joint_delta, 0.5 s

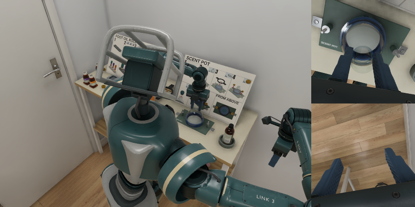R joints 96 60 -83 106 -84 101 -60, 437 -290 171, -1 0 -100, 96 28 -1, 70. L joints 103 41 -104 106 99 -81 -90, 440 155 106, -1 -2 -100, 44 -90 2, 33. Torso joints 388. Base. Camera -208 -443 855, 42 64 -64, 83 -56 -2

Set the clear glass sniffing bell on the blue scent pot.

R500499500499500500500500 L495496497497497500501491 B500500500
